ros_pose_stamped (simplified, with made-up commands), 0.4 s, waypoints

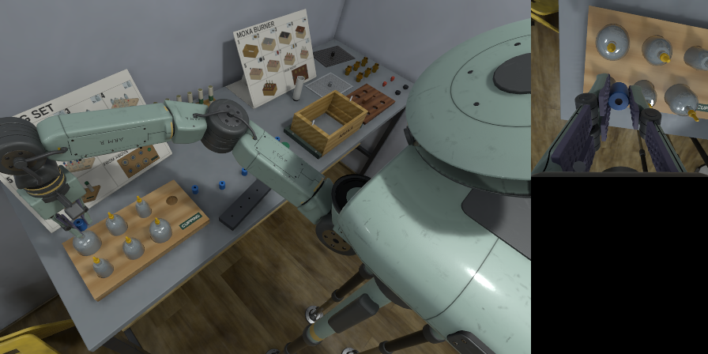R 629 453 998, -1 0 -100, 18 -98 0, 19. Base. Camera 164 408 1610, 39 -48 -79, -68 -73 11
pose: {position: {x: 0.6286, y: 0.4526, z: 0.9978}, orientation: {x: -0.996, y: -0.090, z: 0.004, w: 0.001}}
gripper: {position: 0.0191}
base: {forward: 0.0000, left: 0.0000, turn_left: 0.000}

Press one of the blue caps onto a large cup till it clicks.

pose: {position: {x: 0.6617, y: 0.4708, z: 0.9644}, orientation: {x: -0.996, y: -0.090, z: -0.002, w: 0.002}}
gripper: {position: 0.0164}
base: {forward: -0.0001, left: 0.0000, turn_left: 0.000}
